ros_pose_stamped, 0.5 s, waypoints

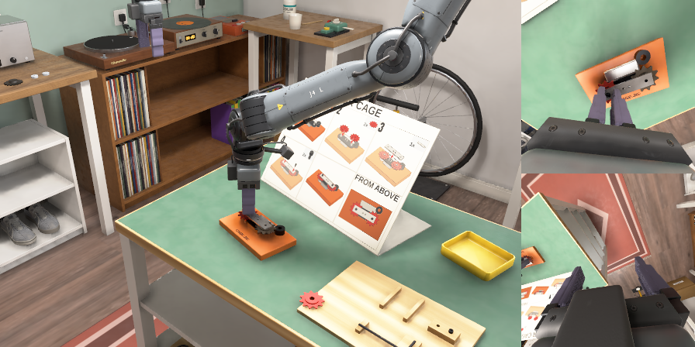R 392 -485 1175, 0 0 -100, 0 -100 0, 94. L 346 -42 902, 0 0 -100, 47 88 0, 14. Base. Camera 830 819 1539, -45 -75 -49, -86 51 0
right_pose: {position: {x: 0.3919, y: -0.4855, z: 1.1751}, orientation: {x: 1.000, y: 0.000, z: 0.000, w: 0.001}}
right_gripper: {position: 0.0940}
left_pose: {position: {x: 0.3463, y: -0.0423, z: 0.9018}, orientation: {x: 0.242, y: 0.970, z: -0.001, w: 0.002}}
left_gripper: {position: 0.0141}
base: {forward: 0.0000, left: 0.0000, turn_left: 0.000}

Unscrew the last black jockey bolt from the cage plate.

right_pose: {position: {x: 0.3921, y: -0.4855, z: 1.1753}, orientation: {x: 1.000, y: 0.000, z: 0.000, w: 0.001}}
left_pose: {position: {x: 0.3466, y: -0.0431, z: 0.9020}, orientation: {x: 0.737, y: 0.676, z: -0.002, w: 0.002}}
base: {forward: -0.0001, left: 0.0002, turn_left: 0.000}
